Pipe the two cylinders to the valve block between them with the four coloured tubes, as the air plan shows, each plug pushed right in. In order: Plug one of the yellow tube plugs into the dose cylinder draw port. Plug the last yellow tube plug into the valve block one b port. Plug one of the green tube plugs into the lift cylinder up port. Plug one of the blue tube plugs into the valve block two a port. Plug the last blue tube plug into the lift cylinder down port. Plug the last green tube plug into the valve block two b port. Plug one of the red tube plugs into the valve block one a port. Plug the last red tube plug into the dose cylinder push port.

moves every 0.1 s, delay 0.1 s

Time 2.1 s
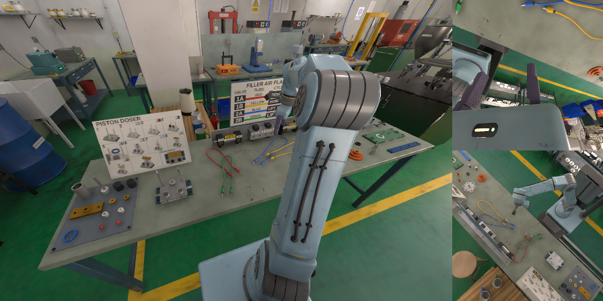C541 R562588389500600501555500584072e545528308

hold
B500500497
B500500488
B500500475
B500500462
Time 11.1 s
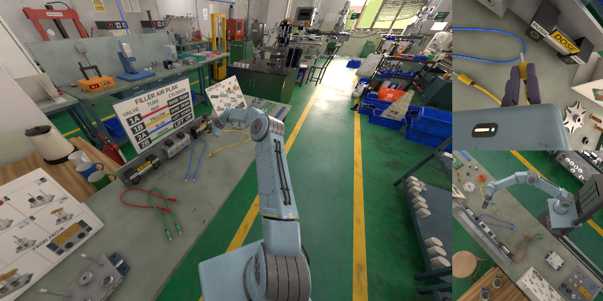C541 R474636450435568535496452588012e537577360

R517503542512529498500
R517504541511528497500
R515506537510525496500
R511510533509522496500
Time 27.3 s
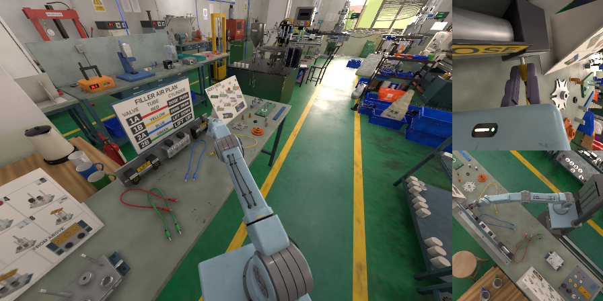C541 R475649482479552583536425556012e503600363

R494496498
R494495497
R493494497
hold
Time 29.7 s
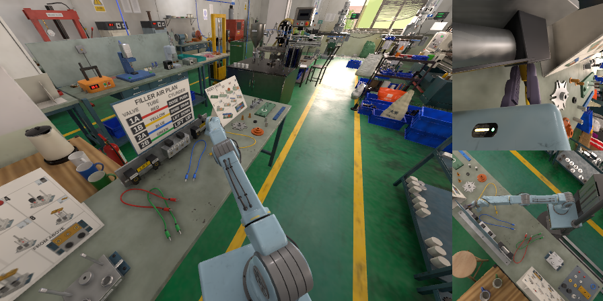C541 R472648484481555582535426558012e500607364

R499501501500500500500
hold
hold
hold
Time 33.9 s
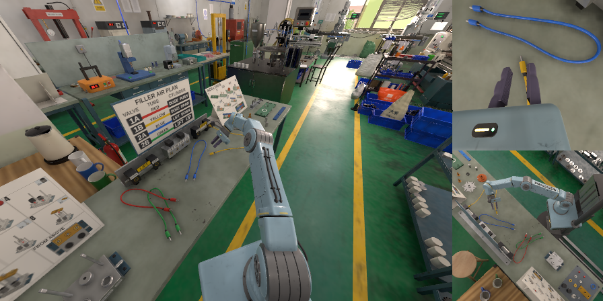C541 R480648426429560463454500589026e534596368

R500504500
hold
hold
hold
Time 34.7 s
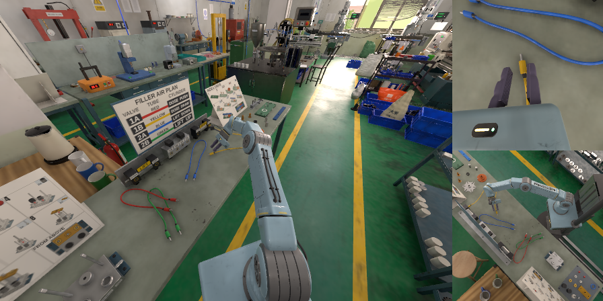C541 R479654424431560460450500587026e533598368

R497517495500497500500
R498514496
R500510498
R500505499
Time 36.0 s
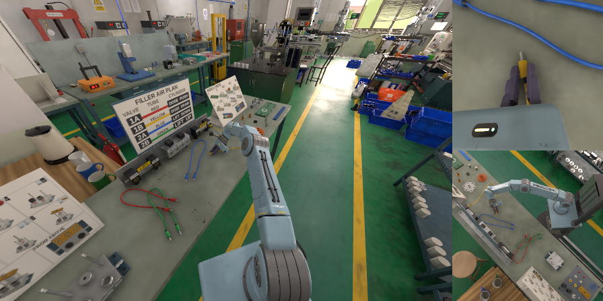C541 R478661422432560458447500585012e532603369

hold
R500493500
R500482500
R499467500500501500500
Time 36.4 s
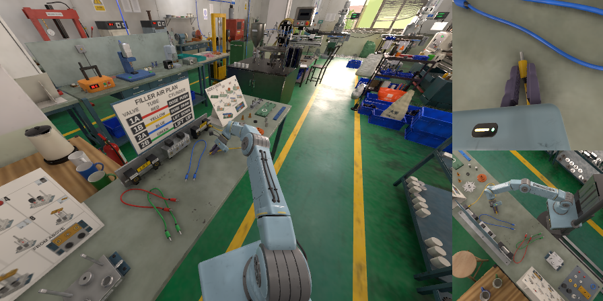C541 R478659422432560458447500585012e532602369

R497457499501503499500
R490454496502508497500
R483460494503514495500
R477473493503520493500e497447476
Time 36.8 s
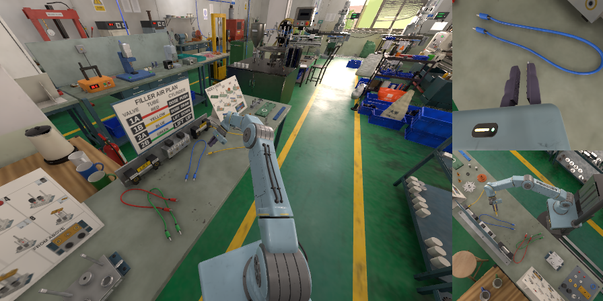C541 R474642421431563465455500589009e532588365

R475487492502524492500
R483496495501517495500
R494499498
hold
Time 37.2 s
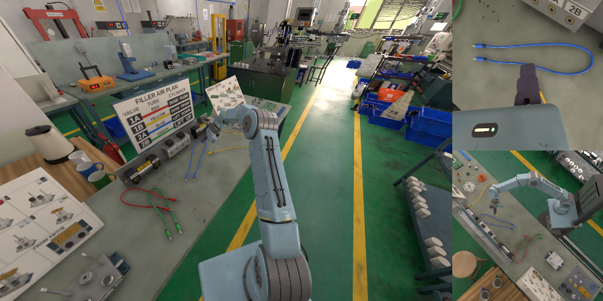C541 R466636419430570485480500598000e529568356

hold
R500500500500500500526
R501498501
R503496502500498501500
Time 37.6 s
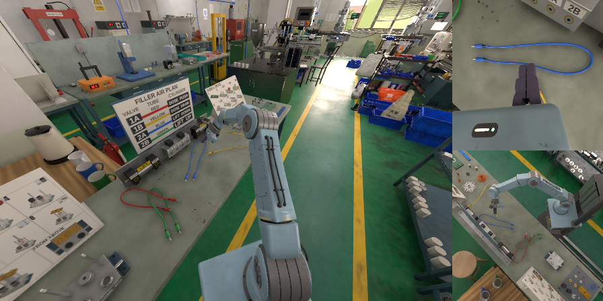C541 R466636419430570485480500598004e529568355

R510499507499493503500
R518504513499488505500
R522510516498486506500
R522514516498486507500
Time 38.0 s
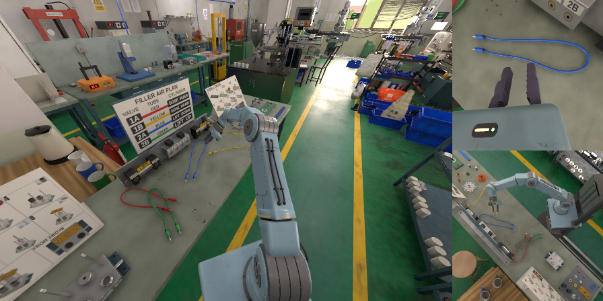C541 R472636422429566476468500595026e531575359

R518521513498488505500
R511527507498493503500
R504525503499496502500
R502520502
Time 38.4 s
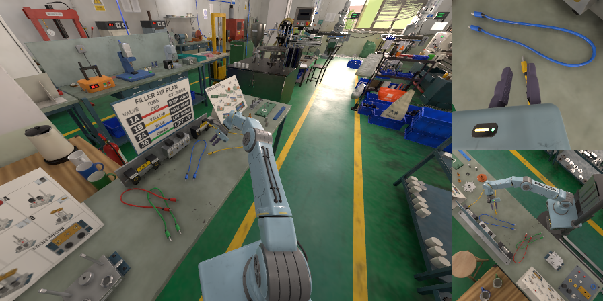C541 R479645427429560463454500589026e532594367

R500510500
R500505499
hold
hold
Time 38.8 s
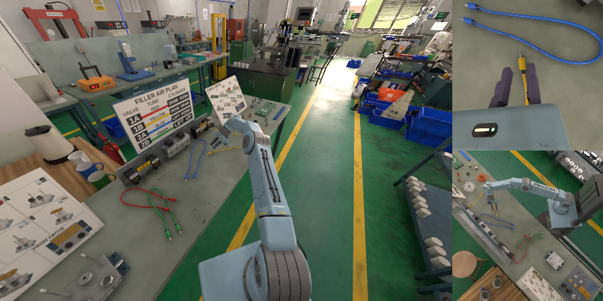C541 R479650427429560463454500589026e532599368

hold
R496506496500499500500
R493512491500498500500
R492517490500497500500
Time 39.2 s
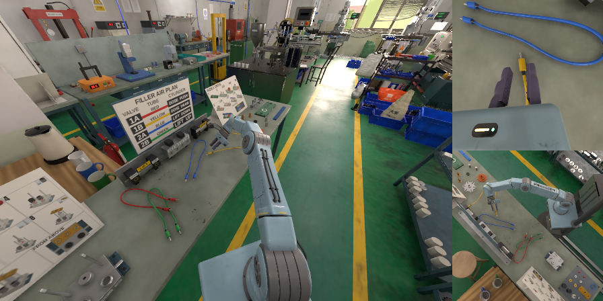C541 R478652426429560462453500588026e532599368

R494518492
R496517495500499500500
R498514496
R499510498
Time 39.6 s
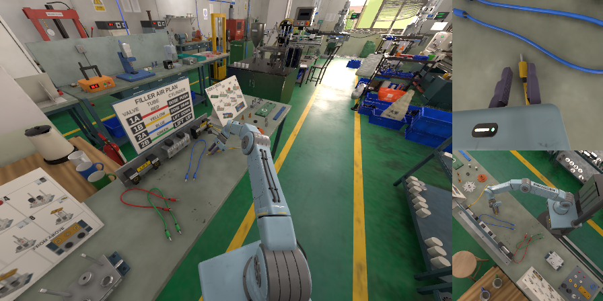C541 R475658423430560460451500587026e531600368

R500507499
hold
hold
R500501500500500499474
hold
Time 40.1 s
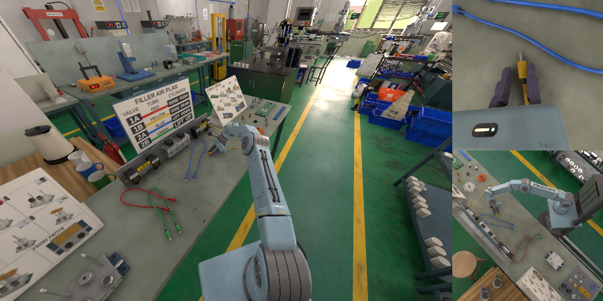C541 R475661422430560460451500587026e532601369

hold
hold
hold
hold
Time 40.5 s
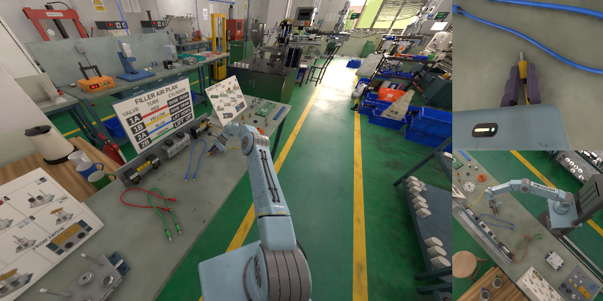C541 R475661422431560461451500587013e531601369

hold
hold
R500493500
R500483500
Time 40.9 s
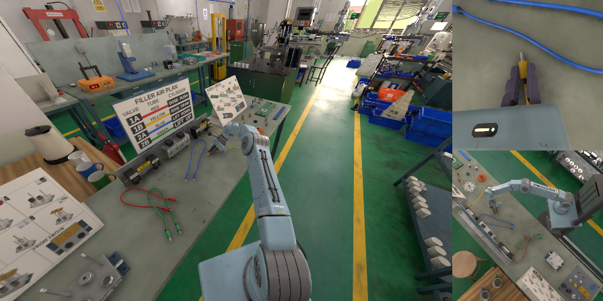C541 R475661422431560461451500587012e531601369

R500468499
R498459499500502499500
R492456497502508497500
R485459494503513495500
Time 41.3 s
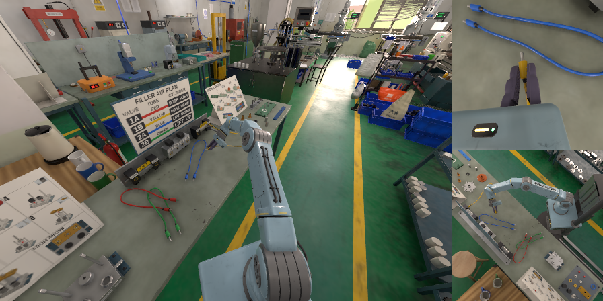C541 R475649422431561461452500588012e531592366

R479472492503518493500
R475486492502523493500
R473496491501525494500e489460475
R474501491501526495500
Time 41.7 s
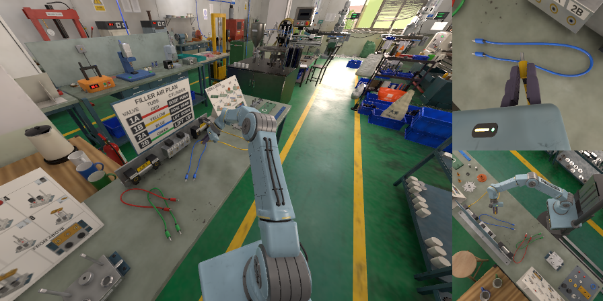C541 R466636419429569483477500597012e528570356

R472503490501528499500
R472503490501528502500
R473504491501526504500
R475504492502522506500
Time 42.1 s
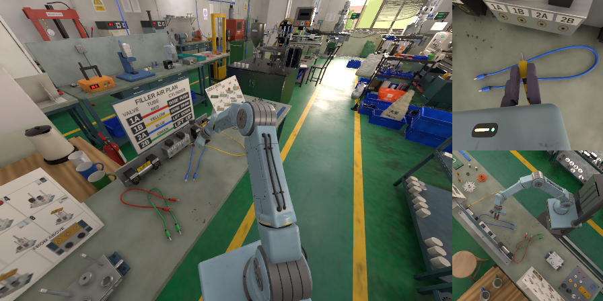C541 R453637415430570513518500598012e523557347

R480505493502518506500
R485506494502514505500
R486510495502510504500
R490509498502508503500e540536529
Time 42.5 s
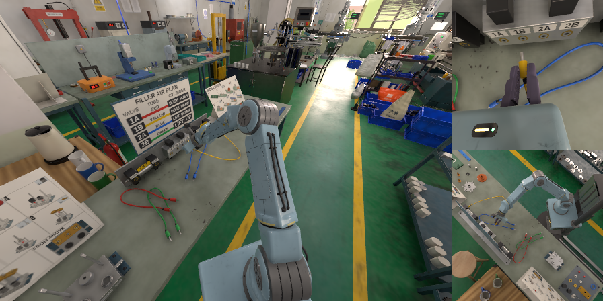C541 R444639412431564534545500589012e526557347

R491511502502506502500e531540527
R489516504502504502500e517542524
R489518505501502502500e507534518
R493515504500501501500e501523512
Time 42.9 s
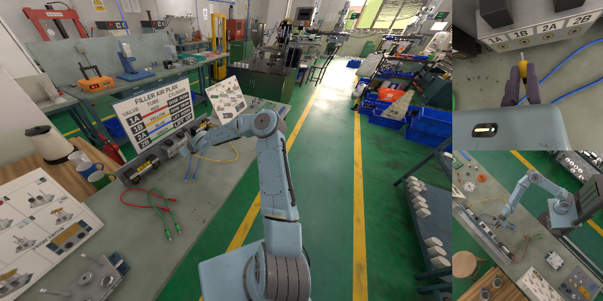C541 R440645412433561543553500585012e538573359

R496509502e499512506
R498505501e499506503
Re499502501
R500500500
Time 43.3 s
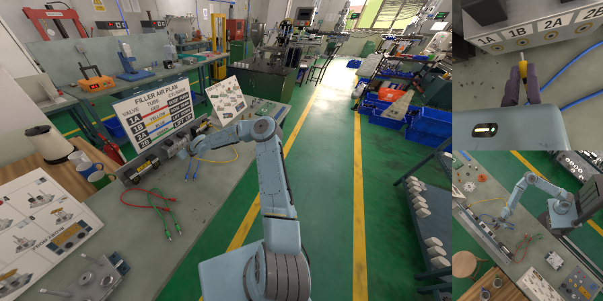C541 R437650413433560543554500584012e538580362

hold
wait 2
R499500502
R498500504
R497499505
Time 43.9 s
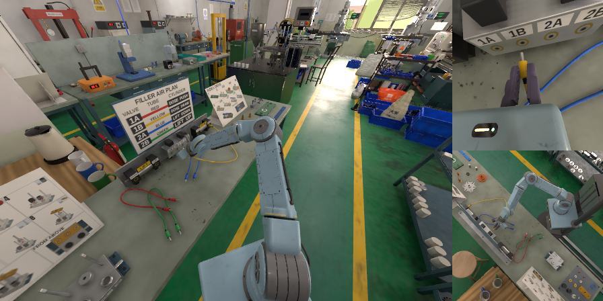C541 R437650414433560543554500584012e538580362

R497498505
R496499504
R496500503
R495500503
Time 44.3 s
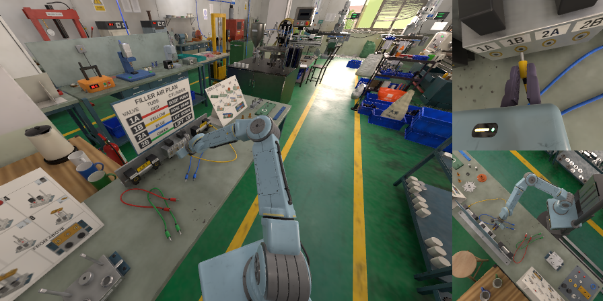C541 R436649416433560543554500584012e535579362

R495499503
R495500503
R495501504
R495501504
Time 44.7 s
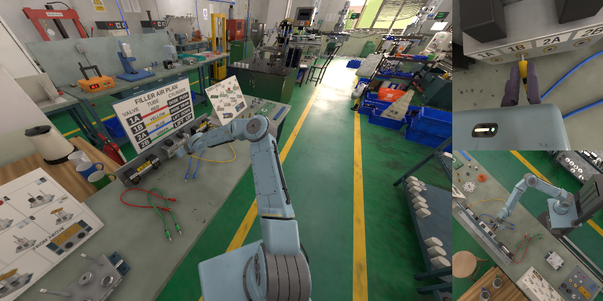C541 R434649417433560543554500584012e532578361

R494501504
R494501504
R493501505
R492501506
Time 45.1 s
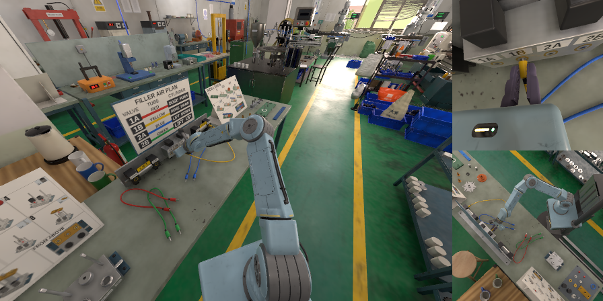C541 R432649418433560543554500584012e528577361

R491501506
R493501505
R493501505
hold
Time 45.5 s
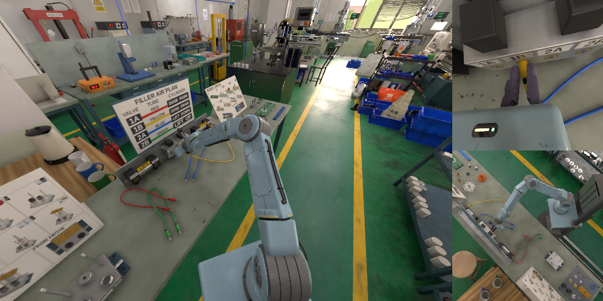C541 R431649419433561542554500584012e525576360

hold
R497502502
R501501499
R502501499
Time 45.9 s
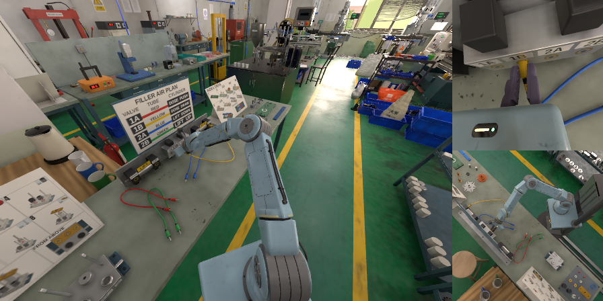C541 R432649419433560543554500584012e527577360

hold
hold
R500500500500500500500
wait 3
R500500500500500500514
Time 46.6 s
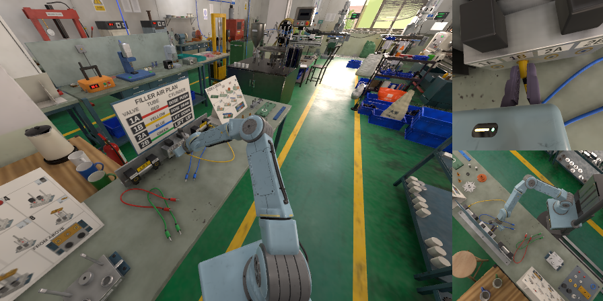C541 R432649419433560543554500584012e529578361

hold
hold
hold
R502497499
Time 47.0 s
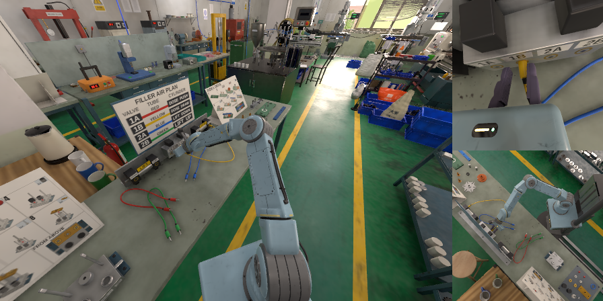C541 R432649419433560543554500584026e529578361

R507491497
R512482494
R516473490500499499500
R516470484499496499500
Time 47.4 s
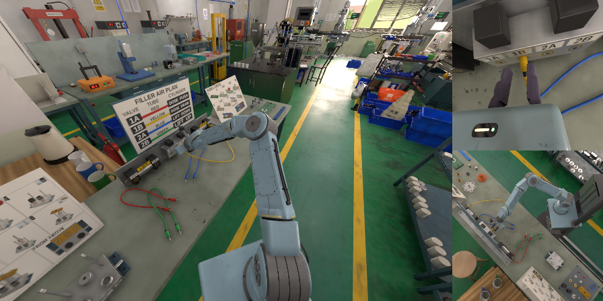C541 R435643417432560543554500584026e531574359

R511476477499490500500
R506487472500483500500
R504497467500476500500
R502501463500472500500
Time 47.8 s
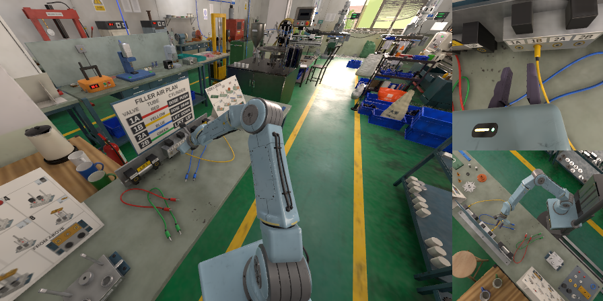C541 R440634406426560529537500593026e527556347

R502503461499470500500
R501503461499469499500
R501503460500469499500
R501503459500469500500
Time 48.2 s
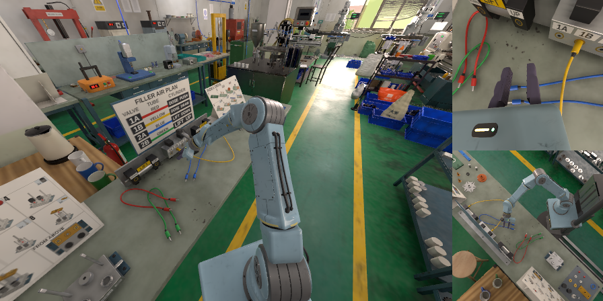C541 R440635389421560494492500600026e527554345

R501503460499469500500
R501503460499469500500e496509507
R501503459500469500500e495509507
R502502460500469500500
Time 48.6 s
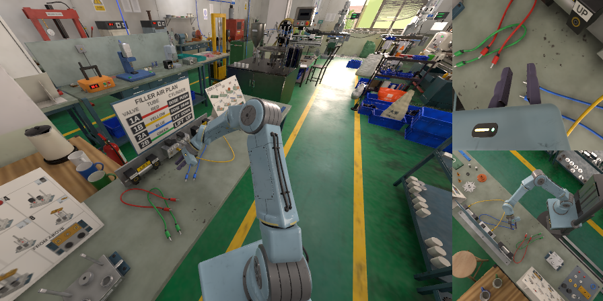C541 R441635371431560460449500586026e526556347

R501502460500469499500
R502503458500469499500
R503502459500469500500
R503503459499469500500
